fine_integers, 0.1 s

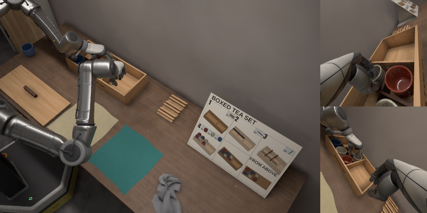R 600 -370 222, 0 0 -100, 82 58 0, 21, tips 16 32 134, 25 69 135, 7 69 135, -11 43 71. L 684 -115 76, 17 -11 -98, -81 55 -21, 21, tips 15 -32 134, 26 -69 135, 7 -69 135, -11 -43 71. Base. Camera 181 -1182 1300, 36 43 -83, 75 -66 -2
60003,-36966,22217,-14460,-27852,29,2058,1556,3226,13394,2549,6929,13535,717,6879,13480,-1061,4330,7121,68368,-11517,7558,-14140,26787,-2769,2094,1550,-3196,13413,2591,-6879,13501,699,-6941,13540,-1076,-4332,7120,0,0,0

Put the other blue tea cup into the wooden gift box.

59994,-36982,22223,-14461,-27854,27,2055,1565,3181,13398,2546,6911,13530,720,6884,13482,-1059,4329,7131,68330,-11485,9149,-14145,26788,-2767,2116,1518,-3185,13466,2589,-6887,13499,697,-6949,13538,-1074,-4333,7131,-5,4,5
